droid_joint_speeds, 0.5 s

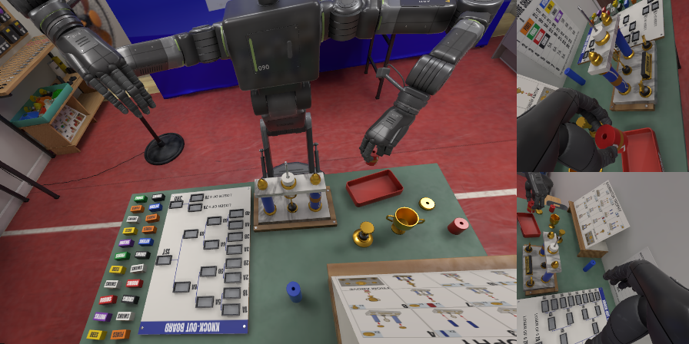R joints 108 60 -56 91 110 -101 -7, 398 -293 1370, 0 1 -100, 64 77 0, 96, tips 15 -12 123, 21 106 124, 4 106 125, -13 107 122, -28 104 102. L joints 78 78 -79 122 96 -55 -14, 377 251 1067, 0 0 -100, -57 82 0, 26, tips 15 -25 124, 24 -65 125, 6 -67 125, -10 -42 56, -22 -42 51. Torso joints 391. Base. Camera 828 28 1641, -59 -15 -80, -1 98 -18

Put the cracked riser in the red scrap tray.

[0.00, 0.00, 0.00, 0.00, 0.00, 0.00, 0.00, 0.00, 0.000, 0.000, 0.000, 0.000, 0.000, 0.000, 0.000, 0.000, 0.000, 0.000, 0.000, 0.000, 0.000, 0.000, 0.000, -0.40, 0.25, -0.16, -0.27, 0.35, 0.35, -0.96, 0.88, 0.000, 0.000, 0.000, 0.000, 0.000, 0.000, 0.000, 0.000, 0.000, 0.000, 0.000, 0.000, 0.000, 0.000, 0.000, 0.000, 0.000, 0.000, 0.000]
